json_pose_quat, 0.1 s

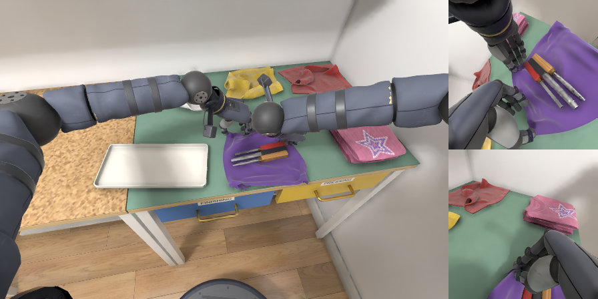R 598 -132 854, 45 12 -88, 27 -96 0, 0, tips 15 34 124, 23 45 124, 4 46 125, -12 47 122, -28 49 110. L 580 12 852, 22 6 -97, -24 97 0, 38, tips 14 -20 124, 23 -73 126, 4 -73 125, -12 -70 122, -27 -75 110. Base. Head 5 52. Camera 125 6 1343, 61 5 -79, 9 -100 0
{"right": {"position": [0.598, -0.132, 0.854], "rotation": [0.032, -0.962, -0.131, -0.239], "gripper": 0.000, "thumb": [0.015, 0.034, 0.124], "index": [0.023, 0.045, 0.124], "middle": [0.004, 0.046, 0.125], "ring": [-0.012, 0.047, 0.122], "little": [-0.028, 0.049, 0.110]}, "left": {"position": [0.580, 0.012, 0.852], "rotation": [0.116, -0.119, 0.986, 0.016], "gripper": 0.038, "thumb": [0.014, -0.020, 0.124], "index": [0.023, -0.073, 0.126], "middle": [0.004, -0.073, 0.125], "ring": [-0.012, -0.070, 0.122], "little": [-0.027, -0.075, 0.110]}, "base": [0.000, 0.000, 0.000], "head": [0.086, 0.906]}

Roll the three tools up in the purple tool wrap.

{"right": {"position": [0.597, -0.131, 0.853], "thumb": [0.017, 0.051, 0.118], "index": [0.020, 0.037, 0.120], "middle": [0.005, 0.042, 0.123]}, "left": {"position": [0.590, 0.011, 0.843], "rotation": [0.063, -0.120, 0.991, 0.005], "gripper": 0.039, "thumb": [0.014, -0.019, 0.124], "index": [0.022, -0.074, 0.126], "ring": [-0.012, -0.074, 0.121]}}
